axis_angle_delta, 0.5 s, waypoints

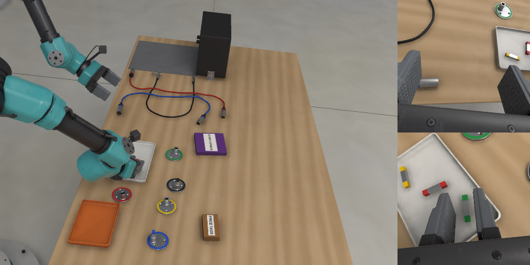R 676 -163 53, 56 59 -58, 73 -69 0, 25. L 604 141 135, 80 -32 -51, -34 -94 5, 94. Camera 636 -1131 949, 18 77 -62, 98 -16 9

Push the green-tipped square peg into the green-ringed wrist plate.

right position: 0.0 0.1 -1.0; rotation: 0.82 0.16 0.56 0.6
left position: 0.0 0.0 0.0
